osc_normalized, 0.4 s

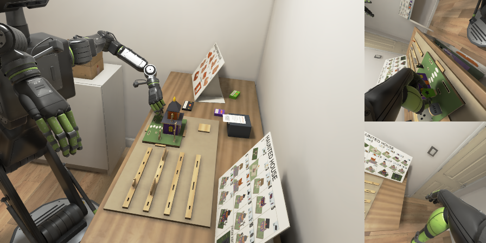R 534 -226 429, 0 0 -100, 100 0 0, 96, tips 15 -12 123, 21 106 124, 4 106 125, -13 107 122, -28 104 102. L 267 509 72, 45 21 -87, -43 90 0, 12, tips 15 -28 124, 15 -66 125, 7 -44 68, -10 -41 61, -21 -40 56. Base. Camera 1039 -524 806, -45 73 -52, 83 56 7

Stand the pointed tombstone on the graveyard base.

[0.000, 0.002, 0.000, 0.000, 0.000, 0.000, -1.00, 0.000, 0.000, 0.000, 0.000, 0.000, 0.000, 0.000, 0.000, 0.000, 0.000, 0.000, 0.000, 0.000, 0.000, 0.000, 0.002, 0.001, -0.037, 0.000, 0.000, 0.000, 1.00, 0.000, 0.000, 0.000, 0.000, 0.000, 0.000, 0.000, 0.000, 0.000, 0.000, 0.000, 0.000, 0.000, 0.000, 0.000, 0.000, 0.000, 0.000]
